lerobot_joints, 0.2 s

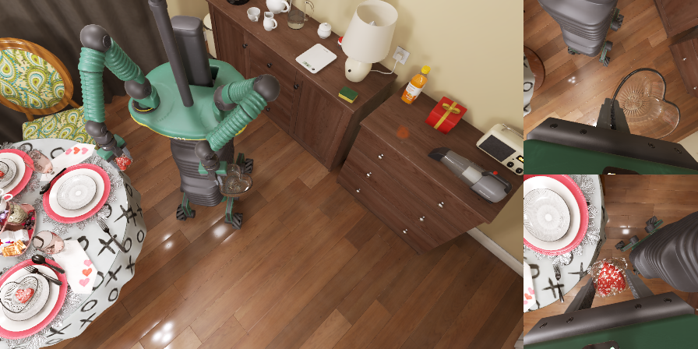R joints 18 7 11 136 -2 37 -72, 349 -232 202, 0 0 -100, -91 40 0, 62. L joints 67 45 84 130 122 -64 -122, 375 218 201, -1 9 -100, -10 99 9, 4. Torso joints 687. Base. Camera 944 491 1436, -45 -7 -89, -16 99 0
{"right_j1.pos": 18.3, "right_j2.pos": 7.1, "right_j3.pos": 11.3, "right_j4.pos": 136.0, "right_j5.pos": -1.9, "right_j6.pos": 36.8, "right_j7.pos": -71.7, "right_grip.pos": 57, "left_j1.pos": 67.3, "left_j2.pos": 44.7, "left_j3.pos": 84.3, "left_j4.pos": 130.5, "left_j5.pos": 122.0, "left_j6.pos": -63.6, "left_j7.pos": -121.7, "left_grip.pos": 4, "t1.pos": 686.6, "forward.pos": 0.0, "left.pos": 0.0, "turn_left.pos": 0.0}

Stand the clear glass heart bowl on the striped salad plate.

{"right_j1.pos": 18.1, "right_j2.pos": 7.0, "right_j3.pos": 11.3, "right_j4.pos": 136.1, "right_j5.pos": -2.1, "right_j6.pos": 36.8, "right_j7.pos": -71.4, "right_grip.pos": 56, "left_j1.pos": 67.4, "left_j2.pos": 44.4, "left_j3.pos": 84.5, "left_j4.pos": 130.6, "left_j5.pos": 122.0, "left_j6.pos": -63.7, "left_j7.pos": -121.6, "left_grip.pos": 0, "t1.pos": 686.7, "forward.pos": 15.2, "left.pos": -18.6, "turn_left.pos": -7.0}
